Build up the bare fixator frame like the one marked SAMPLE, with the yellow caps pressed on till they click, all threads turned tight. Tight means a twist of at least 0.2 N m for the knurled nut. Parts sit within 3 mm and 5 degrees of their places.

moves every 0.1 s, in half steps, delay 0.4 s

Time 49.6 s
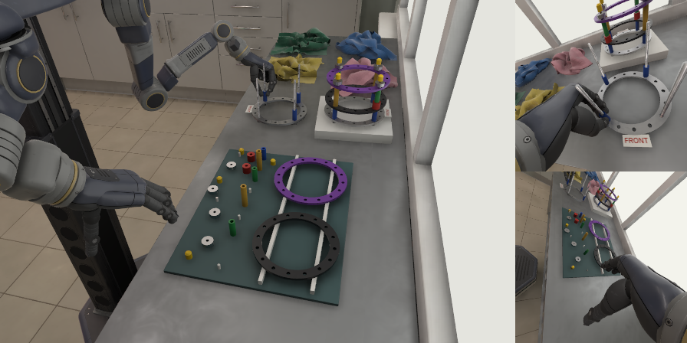C538 R444604352500600500575500566096t515488623i521606624m504606625r487607622l472604602e366598345 L497647547507596474401503484005t515464624i523445625m506444625r490457556l478459551e405636532

Lt500502500i500498500m500498500
Lt500503500i500497500m500496500
Lt500504500i500496500m500495500
Lt500509500i499490500m500490500r500502504l500501502
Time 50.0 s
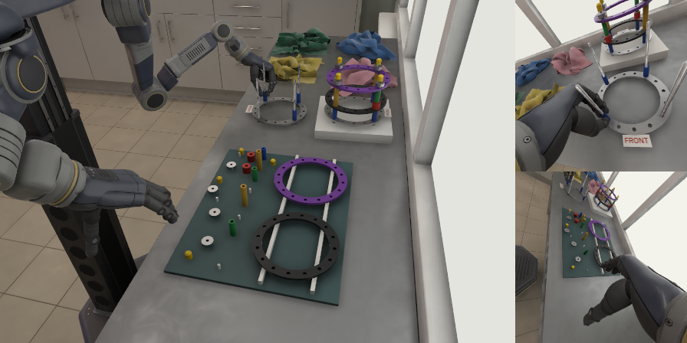C538 R444604352500600500575500566096t515488623i521606624m504606625r487607622l472604602e366598345 L497647547507596474401503484006t515465624i524444626m506444625r490457556l478459551e405636532

Lt500506500i500491500r500501503l501502505
Lr500502507l500501504
Lr500501504
L498498501r500500504l500500502
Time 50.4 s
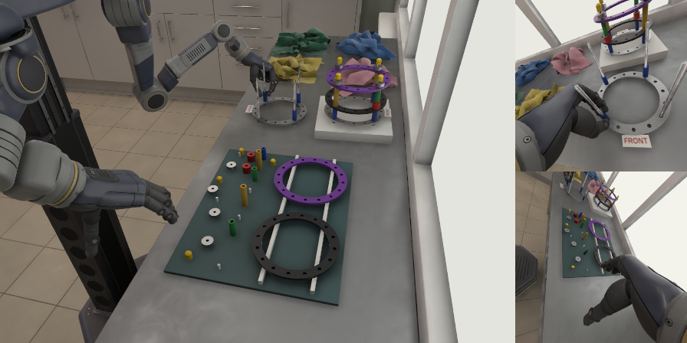C538 R444604352500600500575500566096t515488623i521606624m504606625r487607622l472604602e366598345 L497647547507596474401503484014t515469624i524440626m506439625r490457556l478459551e405636531

L498496501r500500502
L498492501r500500502e507500497
L498480501r500500502l500500502e513500501
L498464501503500501500r500500502e515496515
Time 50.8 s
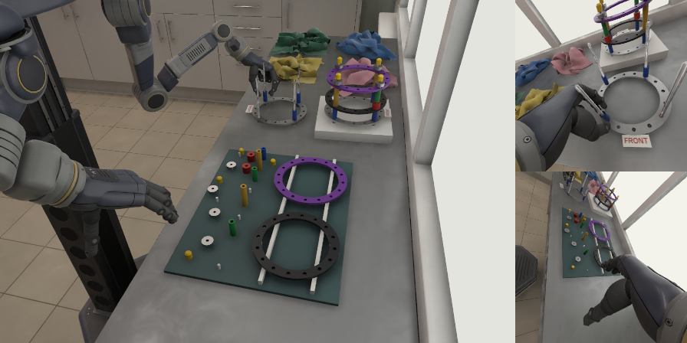C538 R444604352500600500575500566096t515488623i521606624m504606625r487607622l472604602e366598345 L497647547507596474401503484027t515474624i524432626m506432625r490459562l478460556e405636531

L497442499514500503500r500501501e513488542
L498426496523500503500r500501501l501500501e517478565
L500418496530500505500
L500412496530502505500l501501501
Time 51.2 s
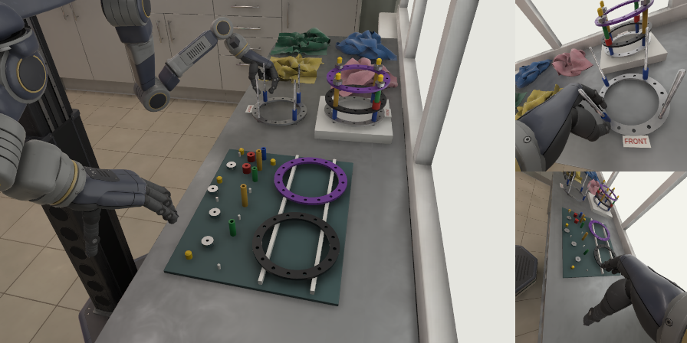C538 R444604352500600500575500566096t515488623i521606624m504606625r487607622l472604602e366598345 L497644547507596474401503484027t515474624i524432626m506432625r490459565l478460558e407636531

L500402494519506503500
L498402486507512501500
L498428453503520501500e550450552
L496460419500526500500e544470523
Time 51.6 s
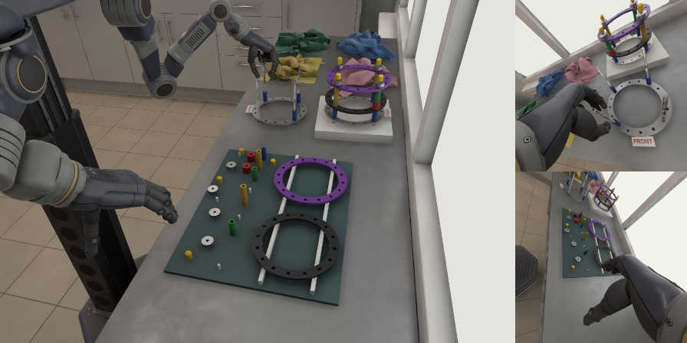C538 R444604352500600500575500566096t515488623i521606624m504606625r487607622l472604602e366598345 L497628547504600493401503485027t515474624i524432626m506432625r490460566l479460559e411632544

L495486400500528500500e539490501
L495504396500528500500e536500487
L497518395500530500500e528508479
L496528398500530500500e523512473
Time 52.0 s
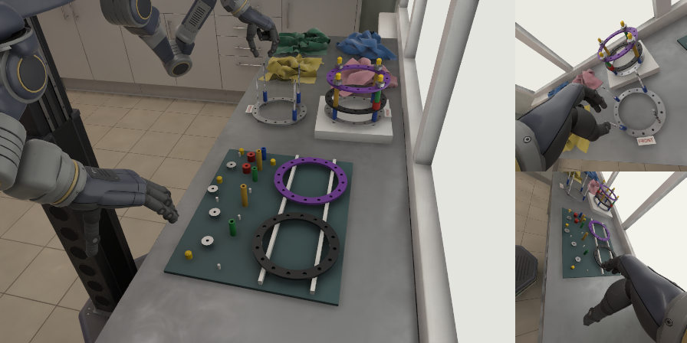C538 R444604352500600500575500566096t515488623i521606624m504606625r487607622l472604602e366598345 L497610539503600499400503496027t515474624i524432626m506432625r490460566l479461560e423620559

L495536402501530502500e518516471
L496540404498530501500e513518469
L496542404498530501500e513518469
L496542404500530500500e516514471
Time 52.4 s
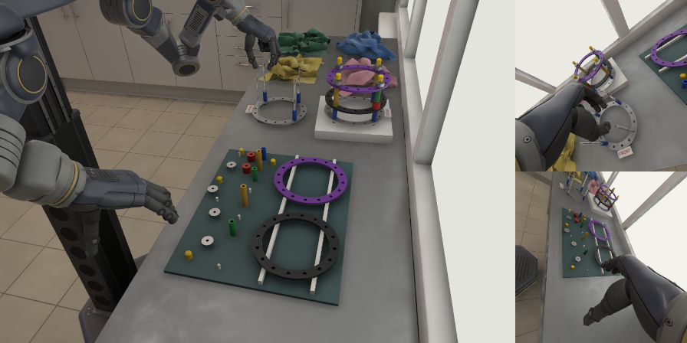C538 R444604352500600500575500566096t515488623i521606624m504606625r487607622l472604602e366598345 L496612516502600500402502518027t515474624i524432626m506432625r490460566l479461560e431619557

L496540404500530500500
L495540406500530500500
L497540410500530500500
L496540415500528500500e517510464
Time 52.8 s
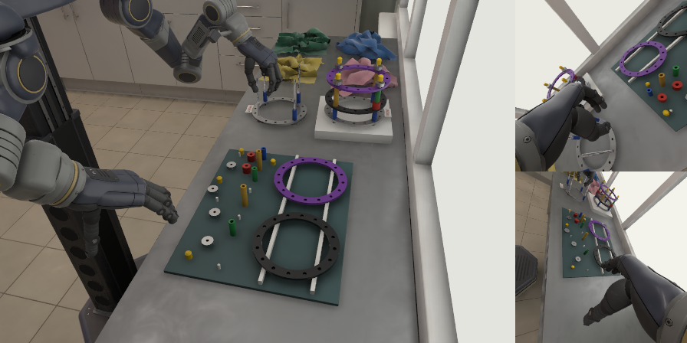C538 R444604352500600500575500566096t515488623i521606624m504606625r487607622l472604602e366598345 L495621494501600500409501540027t515474624i524432626m506432625r490460566l479461560e435623551

L495540432498522501500e506512469
L497542456497518499500e495512483
L500538478499512498500e486510493
L500528494499508498500
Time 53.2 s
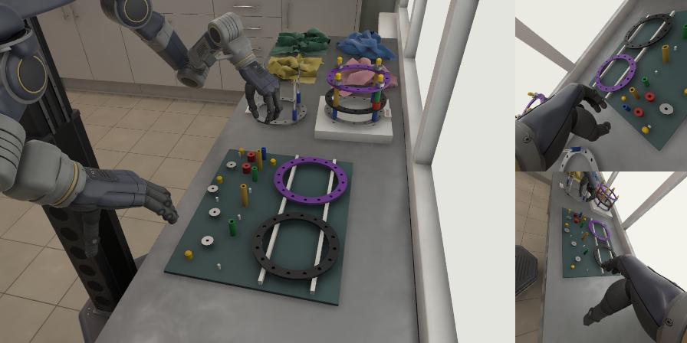C538 R444604352500600500575500566096t515488623i521606624m504606625r487607622l472604602e366598345 L495630473500600500420500560027t515474624i524432626m506432625r490460566l479461560e440624544

L498516501
hold
hold
hold
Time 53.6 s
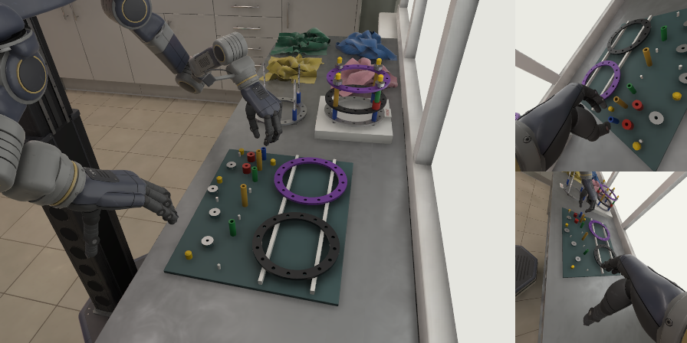C538 R444604352500600500575500566096t515488623i521606624m504606625r487607622l472604602e366598345 L494639464500600500428500569027t515474624i524432626m506432625r490460566l479461560e440627540

hold
hold
L498498505
hold
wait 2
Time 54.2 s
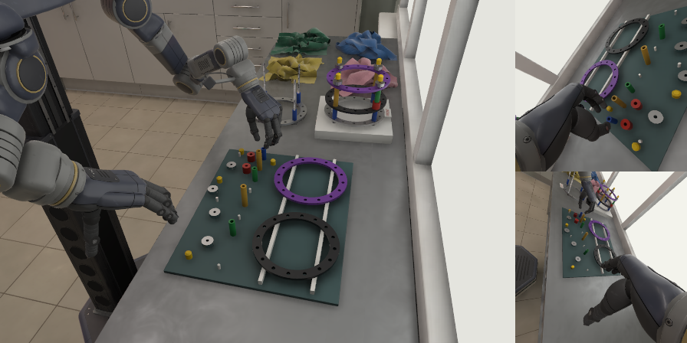C538 R444604352500600500575500566096t515488623i521606624m504606625r487607622l472604602e366598345 L494640464501600500429501570027t515474624i524432626m506432625r490460566l479461560e438627539

L499518503
L501538502501500502500
L499540503
L498530501
L499516503
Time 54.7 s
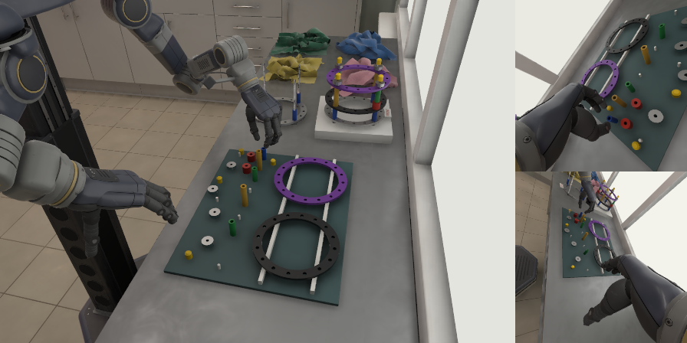C538 R444604352500600500575500566096t515488623i521606624m504606625r487607622l472604602e366598345 L494640465501600500429501570027t515474624i524432626m506432625r490460566l479461560e438627540

hold
hold
hold
Lt500496500i500506500m500505500
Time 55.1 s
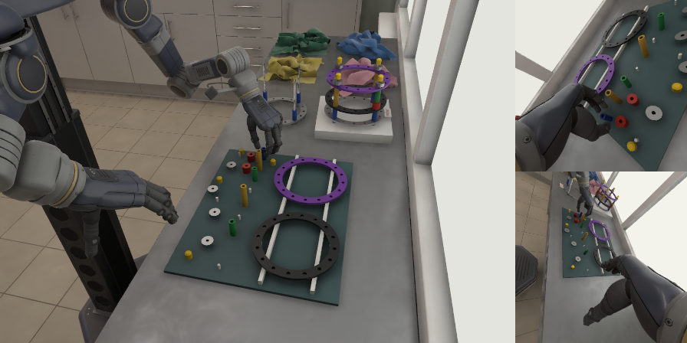C538 R444604352500600500575500566096t515488623i521606624m504606625r487607622l472604602e366598345 L495648465500600500429500570027t515474624i524432626m506432625r490460566l479461560e433630538

hold
Lt500496500i500506500m501505500
Lt500497500i500506500m501505500
Lt500497500i500506500m500505500
Lt500497500i500506500m500505500
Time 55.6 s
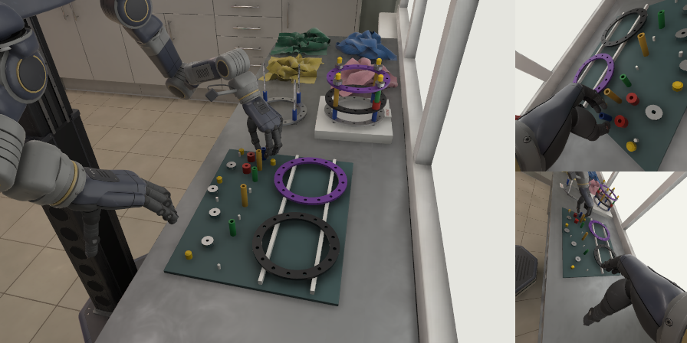C538 R444604352500600500575500566096t515488623i521606624m504606625r487607622l472604602e366598345 L495649465500600500429500570022t515472624i524435626m506435625r490460566l479461560e432630538

Lt500496501i500506500m500505500
Li500506500m500505500
Lt500501500m500506500
Lt501495498i499503499m500502499
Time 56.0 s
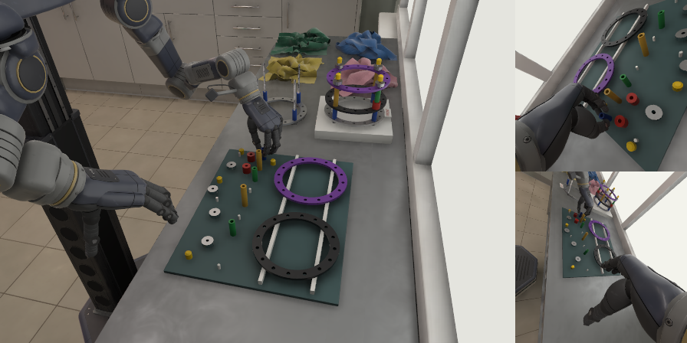C538 R444604352500600500575500566096t515488623i521606624m504606625r487607622l472604602e366598345 L495649465500600500429500570012t515468624i524442626m506441625r490460566l479461560e432630538

Lt501490497i498503498m499502498r500500498l500500498
Lt502485495i498504497m499503497r500500497
L499488503t501487496i498505497l501500497
L499468503499498498500i498507497m500506497r500500497l501499497
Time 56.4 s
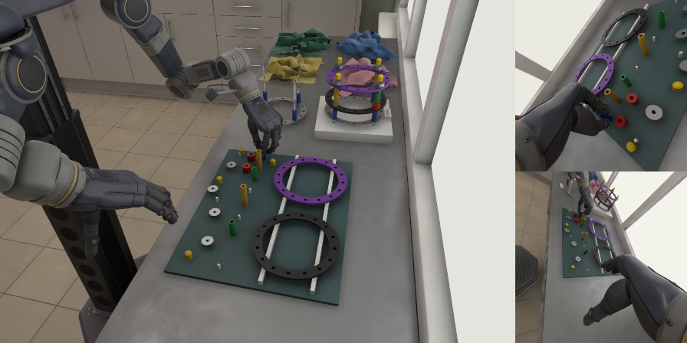C538 R444604352500600500575500566096t515488623i521606624m504606625r487607622l472604602e366598345 L495649465500600500429500570007t515468625i525447626m507445626r490460566l479461560e432630538

L498444505500494500500i498508497m500507497r500500497
L498422510498490501500r500500497l500500498
L496418528498484501500i499508498r500500497l500500498e546472515
L495428559500474500500e523478523
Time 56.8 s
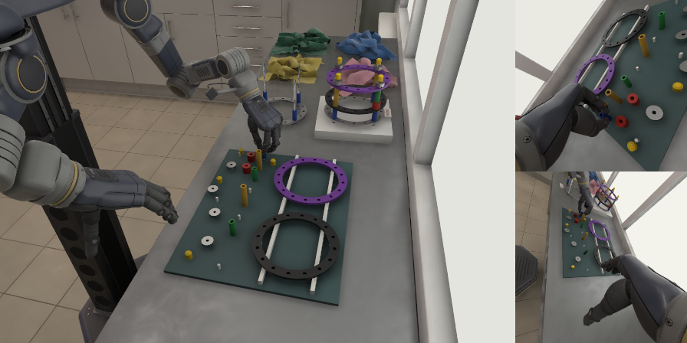C538 R444604352500600500575500566096t515488623i521606624m504606625r487607622l472604602e366598345 L495647465500600500429500570004t515464624i524446625m506444625r490460564l479461557e433630538

L493440581500466500500r500499497l500499498
L493452590500464500500
L493458590500464500500
L494460589501464502500r499499498l500499498
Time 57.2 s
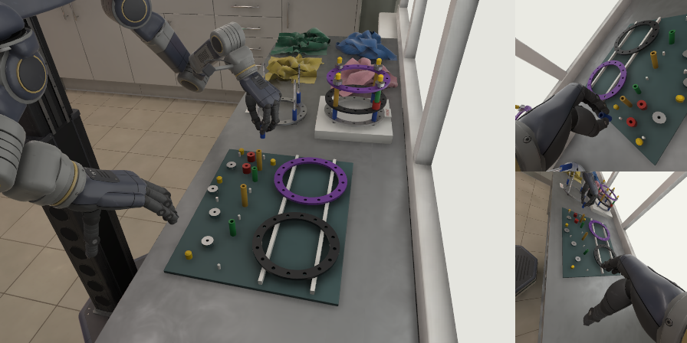C538 R444605352500600500575500566096t515488623i521606624m504606625r487607622l472604602e366598345 L494631469500600500422500562004t514465624i524447626m506444625r490460560l479460554e442625540

L495460591501464502500e495486528
L493460592500464500500e496480536
L493462590502464499500r500498499e495464554
L493462586503466501500e492446573
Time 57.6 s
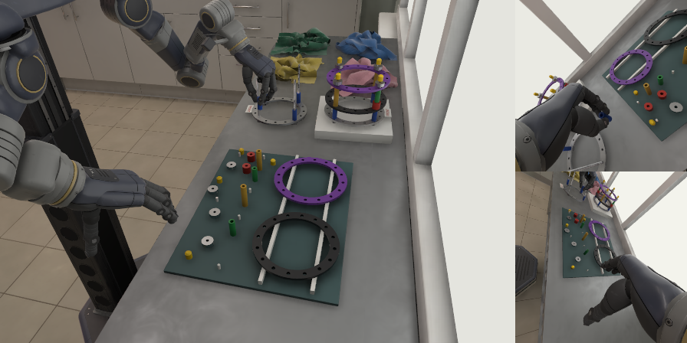C538 R444604352500600500575500566096t515488623i521606624m504606625r487607622l472604602e366598345 L493620488500600499408501539004t514465624i525447626m506445625r490459558l479460552e439624545

L494470574501470502500e484448570
L495486559500474500500e476462551
L497502540500482500500e472476536
L497518519500488500500e471486523
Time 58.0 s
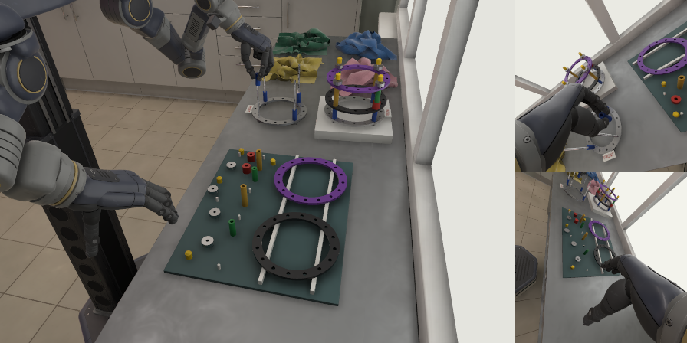C538 R444604352500600500575500566096t515488623i521606624m504606625r487607622l472604602e366598345 L492612507501600500401501512004t514465624i525447626m506445625r490458556l478459551e438620553

L499520507e478492514
L499510503500498500500
hold
hold
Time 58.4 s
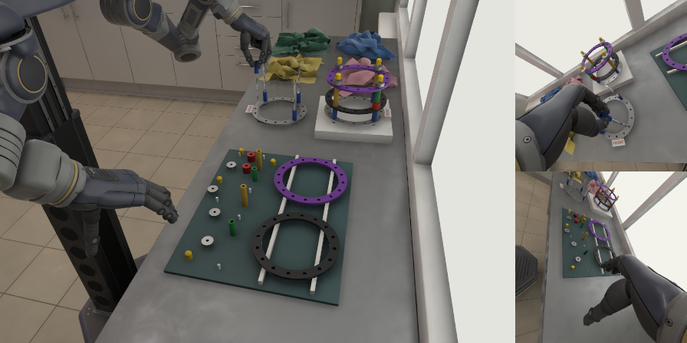C538 R444604352500600500575500566096t515488623i521606624m504606625r487607622l472604602e366598345 L492610519500600499400500495004t514465624i525447626m506445625r490457556l478459551e433611565

hold
L496500500499500498500
L496504500496500495500
L496506500t503489497i497507497
L498506501
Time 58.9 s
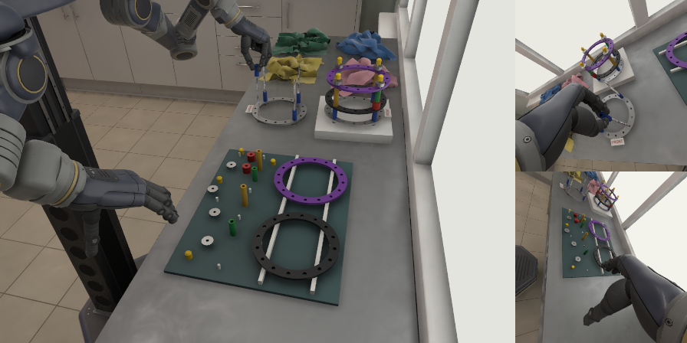C538 R444604352500600500575500566096t515488623i521606624m504606625r487607622l472604602e366598345 L492612519500600500400500493004t514465624i525447626m506445625r490457556l478459551e430610567

L498506501
L498508501
L498508501
L498506501
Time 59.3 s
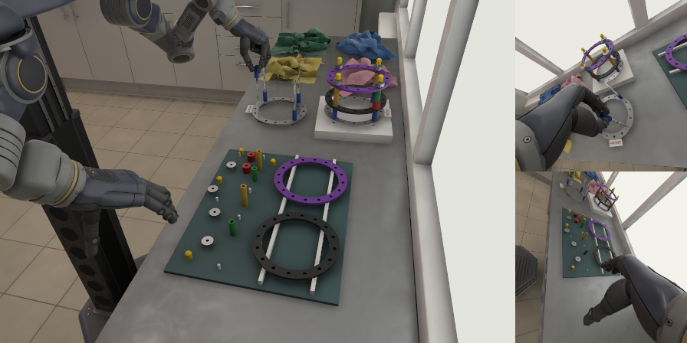C538 R444604352500600500575500566096t515488623i521606624m504606625r487607622l472604602e366598345 L491613519502600498400502493004t515465624i524447626m506445625r490457556l478459551e427612566

L498506501499500498500t502488496m500505498
L498508501
hold
hold
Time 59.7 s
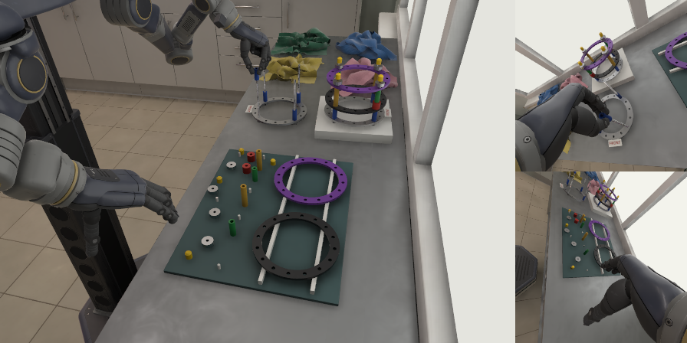C538 R444604352500600500575500566096t515488623i521606624m504606625r487607622l472604602e366598345 L491615519502600498400502493004t515465624i523447626m506445625r490457556l478459551e426613565

L498500501
hold
hold
hold
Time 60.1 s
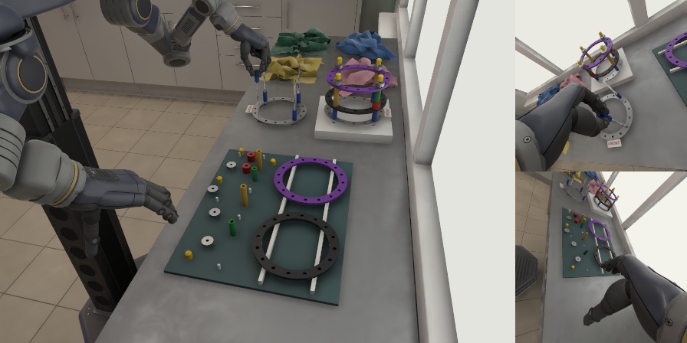C538 R444604352500600500575500566096t515488623i521606624m504606625r487607622l472604602e366598345 L492616519503600497400503493004t515465624i524447626m507445625r490457556l478459551e424615565

L496518502
L497540503497500499500
L498560505489500500500e431542466
L498568505485500500500e418544454
L497552503484500498500t501488496
L499530503488500498500
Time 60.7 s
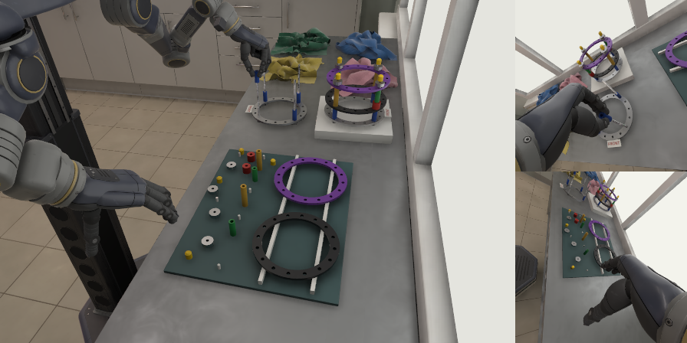C538 R444604352500600500575500566096t515488623i521606624m504606625r487607622l472604602e366598345 L491618519503600498400502493004t515465624i524447626m507445625r490457556l478459551e422616564

L503516503490502498500e482544427
L502518504490500498500e496572358
L496526502489498500500e502564345
L494526502490500502500e503536384
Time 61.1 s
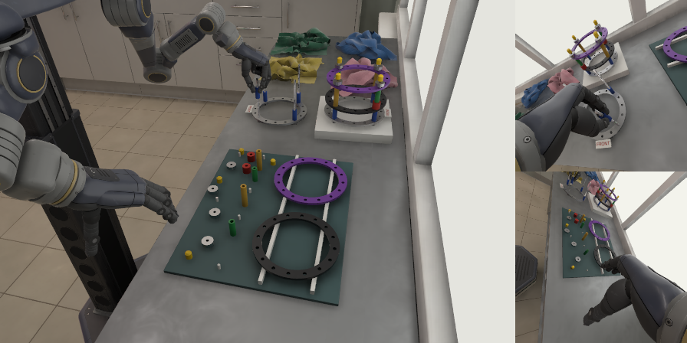C538 R444604352500600500575500566096t515488623i521606624m504606625r487607622l472604602e366598345 L491631519503599488400502493005t515465624i524447626m507445625r490457556l478459551e407625555

L494528502491502499500e502518402
L495542504488500498500e502510386
L497548503491500499500
L496540502496500500500
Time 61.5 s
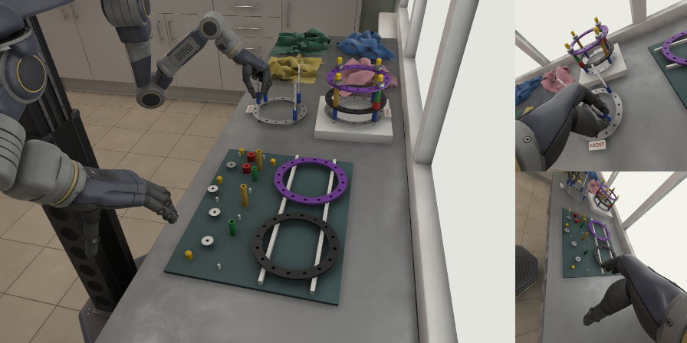C538 R444605352500600500575500566096t515488623i521606624m504606625r487607622l472604602e366598345 L492635519504598480400503493005t514465624i523447626m507444626r490457556l478459551e405636531

L498526501
L498512501
hold
hold
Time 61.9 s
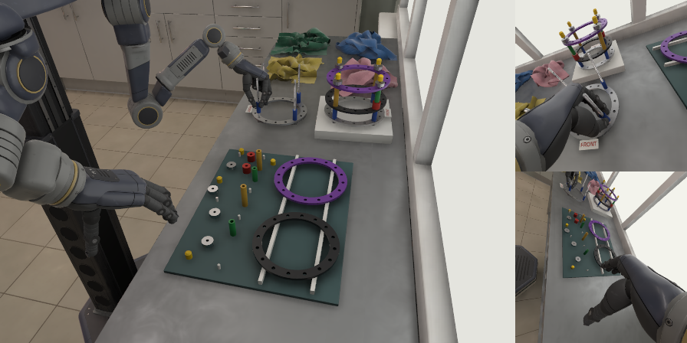C538 R444604352500600500575500566096t515488623i521606624m504606625r487607622l472604602e366598345 L492644519504596473400503493005t514465624i523447626m507444626r490457556l478459551e406639507

hold
Ri501500500r500495501
Rm501500500r500472499l501485506
Ri502500500m502500500r501440477l505454502
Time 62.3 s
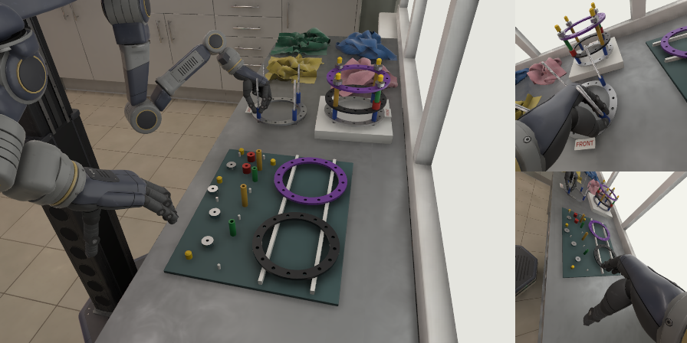C538 R444604352500600500575500566096t515488623i521606624m504606625r487607622l472604602e366598345 L491647519505596472400503493005t514465624i523447626m507444625r490457556l478459551e406638500

Rr502441452l507437477
Rr505466447l506453454
Rr503492468l504481457
Rr500500492l500499479
Rr500500498l501500496
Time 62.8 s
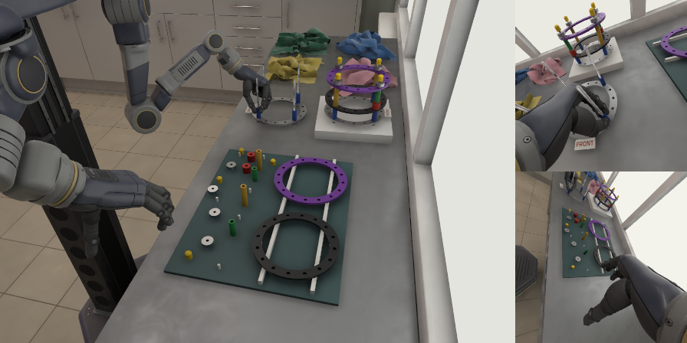C538 R444604352500600500575500566096t515488623i522605624m505606625r485574619l473585609e366598345 L491647519504596472400503493005t514465624i523447626m507444625r490457556l478459551e406638500

R503500503500498500500t500506501i501490501m500493500r499501498l501501498 Lt502493498i499504498m499504498
R516506506500494500500t500512501i501485501m500488500 Lt500499500i500501500m500501500
R533514510500490500500t500512501i500486500m500488500l500501498 L499498503t500501500i500499500m500499500e494500516
R555524516500488500500t500513500i500489500m500488500 Lt500502500i500498500m501497500
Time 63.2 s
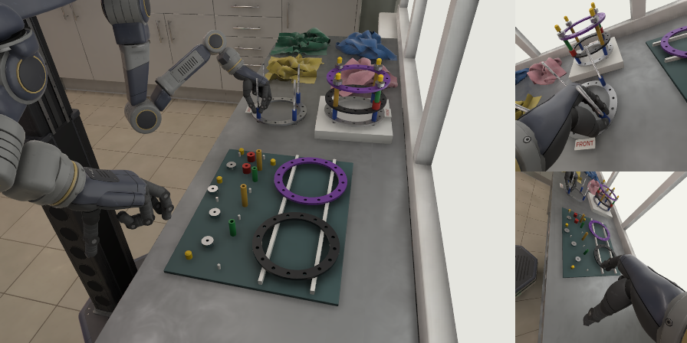C538 R444604352500600500575500566096t515488623i523606624m506606625r491540568l478538562e366598345 L491647519504596472400503493005t514465624i523447626m507444625r490457556l478459551e406638500

R572532522500486500500t500512500i500488500m500488500 L499490503t500503500i500497500m500496500
R582538524499484498500t500513500i500487500m500488500 L499476503500500500500t500506500i500491500m500492500r500501501l500501501
R584540525499484498500t500513500i500488500m500488500e568496495 L498456501504500500500t501511500i500484499m500487500r500501502l501502503
R584540525499486498500t500511500i500493500m500488500e570492496 L498438501516500502500t501508500i500487499m500490500r500502506l500502505
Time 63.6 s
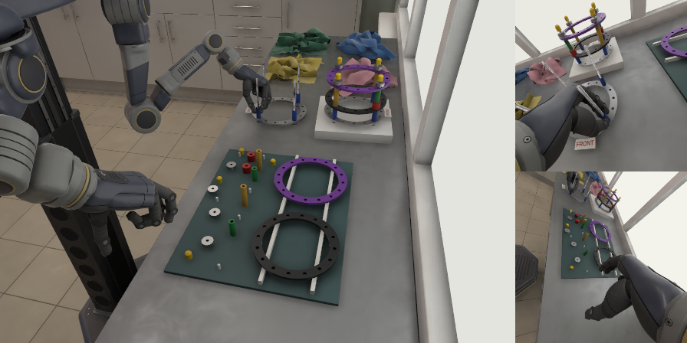C538 R448606353500600500572500569080t515498624i524591625m506596625r490540566l479539560e370598344 L491647519504596472400503493007t514466624i524446626m506444626r490457556l478459551e406638502

R584540523499486498500t500510500i500495500m501489500 L497426499525500502500t501504500r500501504e529488635
R586540522499484498500t500502500i500496500m501495500 L498420496529502503500i500498500l500500502e558470647
R586540524497484499500t500502500m500497500 L500412496527504502500r500502503l500499503e587450643
R586540524499486498500t500501500m500498500 L500404496517510499500r500502503e602434624
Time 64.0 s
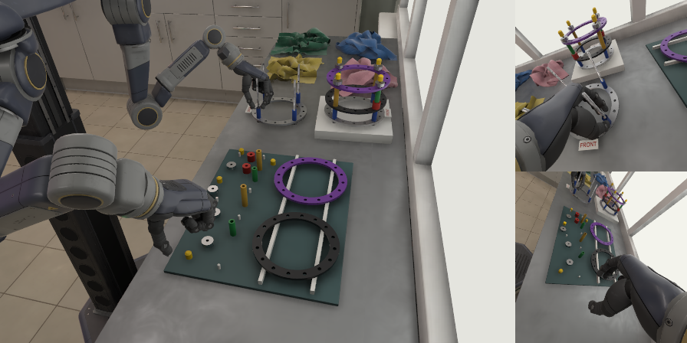C538 R465615357500600501564500577050t515513624i524576625m506581625r490540566l479539560e384598342 L492642519504596474400503493022t514473624i524437626m507435625r490458557l478460552e406639510

R583542521499486498500t501510498i499496499m500494498r500500498l500500498 L503410481508520499500r500501503
R571546518499486498500t500501500i500499500m500499500r500500499l500500499 L508442451503530501500r500500502l501500501e580444551
R554550514499488498500t500500501i500501500m500501500 L511478424500534500500e558456530
R529552507t499497501m500503501r500500501l500500501 L514504409500536500500r500499501e546474506
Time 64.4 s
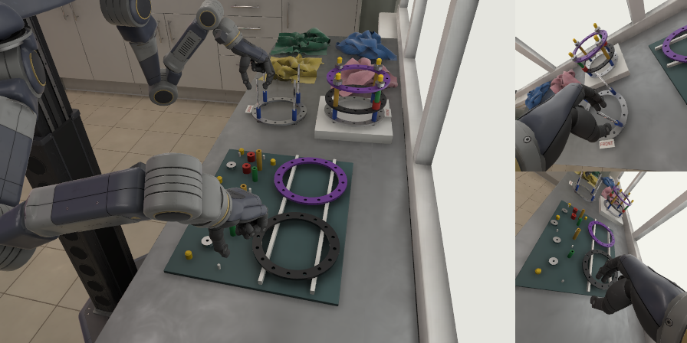C538 R485624362499600500554500584036t515520624i524571625m507571625r490540566l479539560e401596343 L491624519502600494400502495033t515477624i524429625m507430626r490460561l478461556e418633541

R510548502499498498500 L516516404500536500500r500499501l500501501e543490484
R500538500500498500500 L516518404500536500500r500499501e541494474
R498526501500498500500 L515518407500536500500e541494474
L515518407499536498500e543492473
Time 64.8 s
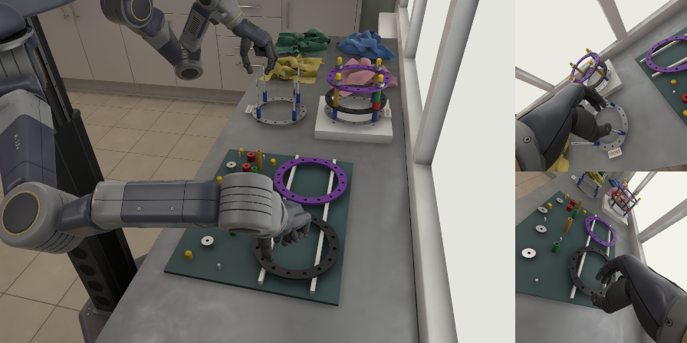C538 R501635366499600500545500589030t515524624i524569625m506569625r490540565l478539559e417594349 L493612509502600498401502515032t515477624i524429625m507430626r490461565l479460558e436620554

L516518409499536498500e542490471
L516518411499536498500e543488469
L516518411499536498500e541492459
L516518411500536500500e539494453
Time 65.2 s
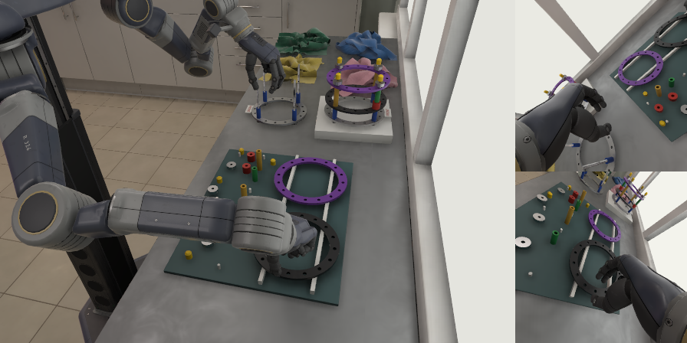C538 R503644366500600500544500590032t515523625i524570625m507570625r490540566l478539560e419597351 L497615488501600499409501542032t515477624i524429625m507430626r490460566l478461559e446617550

L516518411500536500500e540488455
L516518411499536498500e540482457
L516518411499536498500
L516518411499536498500
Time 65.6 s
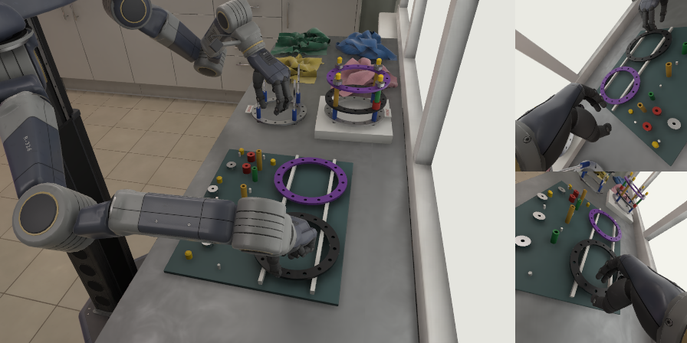C538 R503644366500600500544500590032t515523625i524570625m507570625r490540566l478539560e419597351 L501619467501600499424501565032t515477624i524429625m507430626r490460566l478461559e455615542

L516518411498536501500
L516518409498536501500
L517518408499536498500
L519518405499536498500
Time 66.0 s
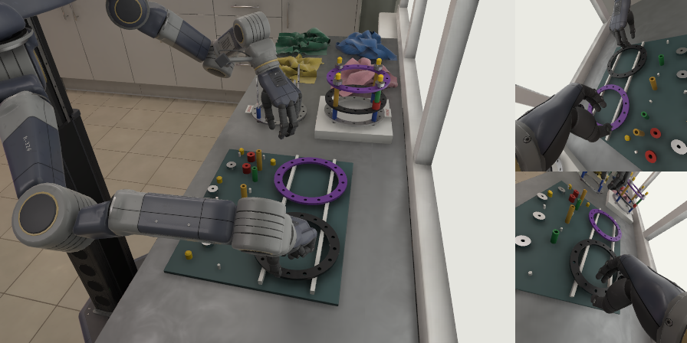C538 R503644366500600500544500590032t515523625i524570625m507570625r490540566l478539560e419597351 L505624447500600500445501583032t515477624i524429625m507430626r490460566l478461559e465611532

L517522408499536498500
L516528415499534498500
L514534431499530498500
L509546459499522498500
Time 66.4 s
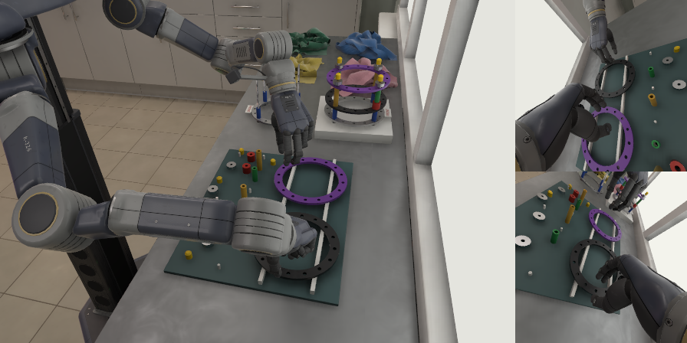C538 R503644366500600500544500590032t515523625i524570625m507570625r490540566l478539560e419597351 L508628426499600500470500595032t515477624i524429625m507430626r490460566l478461559e473605517

L505552485497514499500e495500474
L502542499497508499500
L500526504499504498500
L497512503500502500500
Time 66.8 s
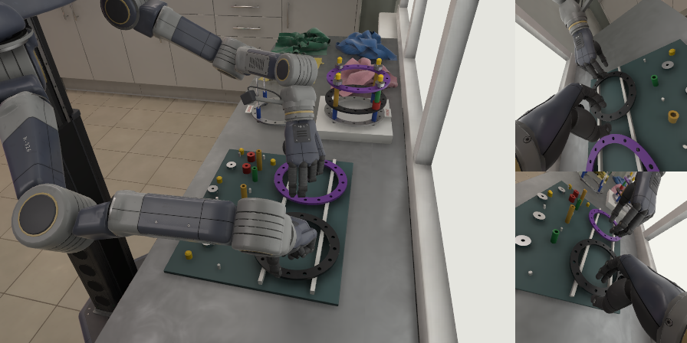C538 R503644366500600500544500590032t515523625i524570625m507570625r490540566l478539560e419597351 L512634407499600501495499600032t515477624i524429625m507430626r490460566l478461559e476598499

hold
L499498503
hold
hold
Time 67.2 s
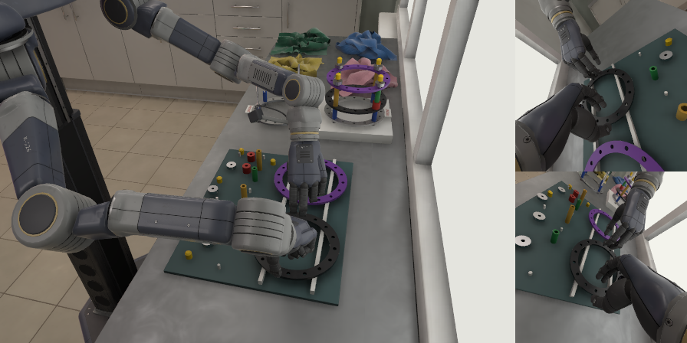C538 R503644366500600500544500590032t515523625i524570625m507570625r490540566l478539560e419597351 L512643404500600500503500600032t515477624i524429625m507430626r490460566l478461559e475599495

R500518506 L498518505
R502536506 L499536507
R502536504 L500538504
R499526503 L499528503
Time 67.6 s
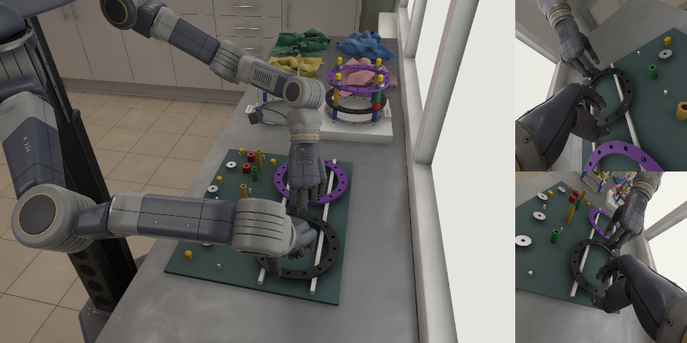C538 R503644366500600500544500590032t515523625i524570625m507570625r490540566l478539560e419597351 L512644404500600500503500600032t515477624i524429625m507430626r490460566l478461559e475599495

R499514503 L497514503
R497504503
hold
hold
